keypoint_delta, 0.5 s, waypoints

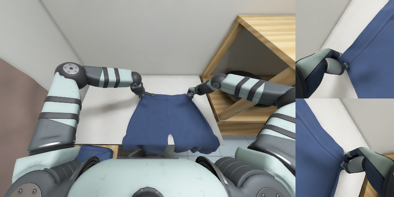R 304 598 388, 3 98 -21, -7 21 98, 0, tips 15 42 101, 20 53 107, 5 50 106, -10 43 103. L -39 594 386, -1 98 -20, -8 -20 -98, 0, tips 14 -44 99, 20 -51 105, 5 -48 105, -10 -43 102. Base. Head 0 57. Camera 627, 0 84 54, 100 0 0

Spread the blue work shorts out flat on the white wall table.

R501499535499503513499501514t504529479i497472485m499486493r500500500 L499499535503503512502501512t504475482i496526487m498512493r500499500 B500499500 E501500
